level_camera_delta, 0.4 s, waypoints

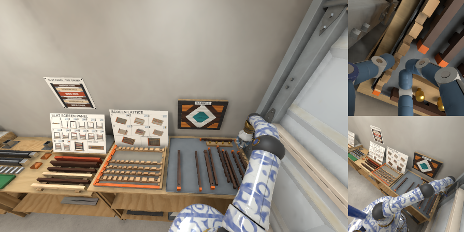R 491 687 556, 0 100 -1, -100 0 3, 12, tips 0 -25 147, 7 4 147, -8 4 146. Base. Camera 748, 0 60 80, 100 0 0

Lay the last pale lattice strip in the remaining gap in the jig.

R499531498501501500499t500501500i499500500m501500500 B500500500
